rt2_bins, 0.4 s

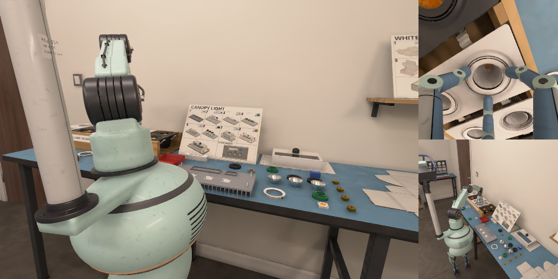R 352 -539 914, 0 0 -100, 88 48 0, 63, tips 0 -39 147, 34 19 146, -34 20 147. Base. Camera -412 455 1150, 28 -93 -22, -95 -30 3

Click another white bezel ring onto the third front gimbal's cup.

0 103 136 150 128 128 116 140 128 128 128 128 128 128 129 128 128 128 128 128
